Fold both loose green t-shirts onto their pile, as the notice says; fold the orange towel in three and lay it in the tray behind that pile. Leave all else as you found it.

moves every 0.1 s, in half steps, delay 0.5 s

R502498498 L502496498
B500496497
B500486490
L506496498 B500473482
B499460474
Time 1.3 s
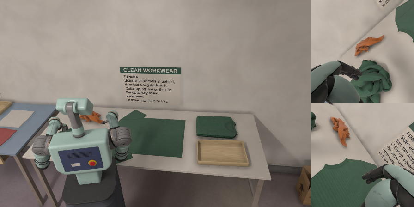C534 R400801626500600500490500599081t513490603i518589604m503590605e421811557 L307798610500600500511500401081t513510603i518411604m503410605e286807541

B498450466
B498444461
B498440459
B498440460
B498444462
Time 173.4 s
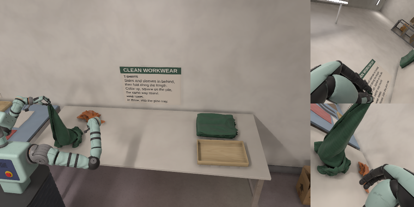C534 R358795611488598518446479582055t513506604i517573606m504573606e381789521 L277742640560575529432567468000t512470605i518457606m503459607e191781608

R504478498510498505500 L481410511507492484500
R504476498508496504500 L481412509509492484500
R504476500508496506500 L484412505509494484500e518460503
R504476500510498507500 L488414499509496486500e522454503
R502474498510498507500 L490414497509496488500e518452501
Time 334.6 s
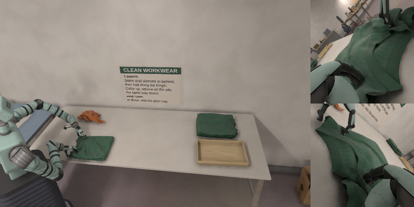C534 R303858613509599504589490544068t513499605i518580606m503580605e308827532 L311858663509599495415510551060t513497604i517425605m503424605e235768670

hold
Rt500504500i500496500m500494500 Lt500493500i500506500m500505500
hold
Rt500505500i500496500 Li500506500
Rt500506500i500496500m500495500 Lt500494500i500506500m500505500
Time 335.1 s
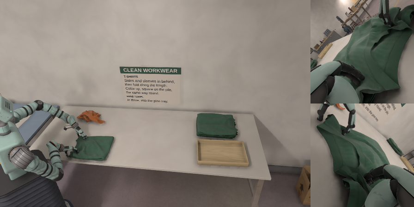C534 R303859613509599505589490544069t513499605i517580605m503580605e308827532 L311859663509599495415511551060t513497604i517425605m503425605e236769670

Ri500495500m500495500 Lt500495500
Rt500506500m500495500 Lt500495500i500506500m500505500
Rt500507500i500495500m500495500 Lt500496500
Ri500495500 Lt500496500i500506500m500504500
Rt500507500i500495500m500495500 Lt500496500m500504500
Rt500507500i500495500 Lm500504501
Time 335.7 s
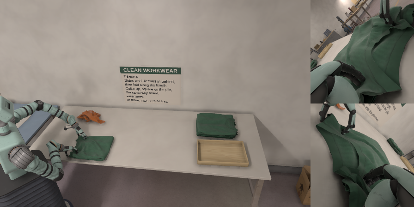C534 R303859613509599505589490544063t513501604i517576605m503576605e308827532 L312859663510599495415511551049t513490604i518429605m503429605e236769670

Ri500495500m500495500 Lt500497500i500505500m500504501
Rt500506501i500495500m500495501 Lt500497500i500505500
Rt500506501i500495500 Lt500497500i500505500m500505500
Ri500495500m500495500 Lt500497500i500505500m500505500
Rt500504500i500495500m500495500 Lt500497500m500505500
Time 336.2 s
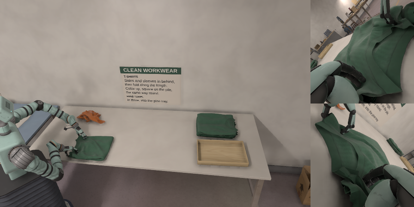C534 R303859613509599505589489544054t513506604i517571605m503573605e308827532 L312859663510599495415511551041t513485604i518432605m503431605e236769670

Rt500504500i500495500m500495500 Lt500497500i500505500m500505500
Ri500495500m500495500 Lt499497500i500505500m500502500
Rt500504500i500495500 Lt499497500i500505500m500499500
Rt500504500i500495500m500495500 Lt499497500i500505500
Rt500504500i500495500 Lt500496500i500501500
Rt500505500i500494500 Lt500496500
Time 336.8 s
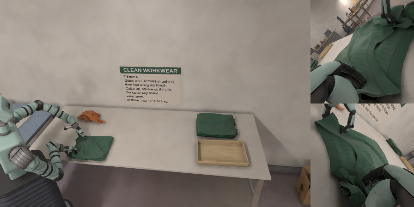C534 R303859613510599505589489544044t513512605i518567605m503570605e308827532 L312859663510599495415511551033t513480604i518435605m503434605e236769670

Rt500505499m500495500 Lt500496500
Rt500505499i500493499 Li500501500
Rt500505499i500498499 Lt500497500
Rm500495500 Lt500496500
Li500501500
Rt499502500i499500500m500500501 Lt499496500
Lt499496500
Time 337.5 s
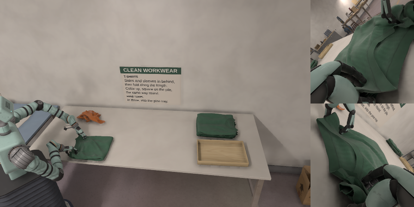C534 R303859613510599505589489544033t513519604i518563606m503566605e308827532 L312859663510599495415511551029t513475605i518434606m504433605e235769670

Rt500502500 Lt499496500
Rt500502501m500499500 Lt499495500i500501500
Ri501500500m500499500 Lt500495500
Rt500502500 Lt500494499
Rt500505500 Lt500494499
Rm500499500 Lt500494499
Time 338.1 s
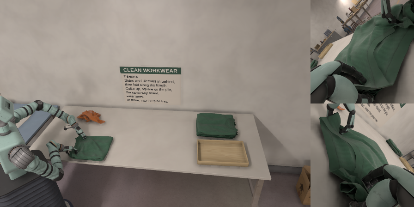C534 R303859613510599505589488544030t513523604i517564605m503567605e308827532 L311859663510599495415511551025t513470605i518433606m504432605e235769670

Lm500500501
Rt500504500m500500501 Lt500492498i500505499m500502500
Rt500504500 Lt502479490i499516497m500508499
Rt500504500 Lt505468479i499526493m500514497
Rt500505500 Lt505468475i499527491m500515496
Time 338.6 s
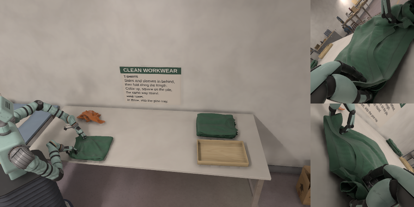C534 R303859613510599505589489544026t513527605i518565605m503567605e308827532 L311859663510599495415511551018t513463605i518433606m504432605e235769670

Rt500505500 Lt504471479i500525492m500513497
Rt500505500
Rt500506499
Rt500506499m500499500 Li499526492
Rt502517493i499489499m500494499 Lt504471478i498526491m500512496
